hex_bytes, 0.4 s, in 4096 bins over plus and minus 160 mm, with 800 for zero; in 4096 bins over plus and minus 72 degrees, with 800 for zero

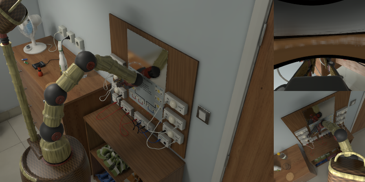R -134 1198 1677, -46 57 68, 34 82 -45, 24. Base. Camera 1513, 0 60 80, 100 0 0

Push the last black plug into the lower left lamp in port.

75B8CA56778F80D7EDC69800800800
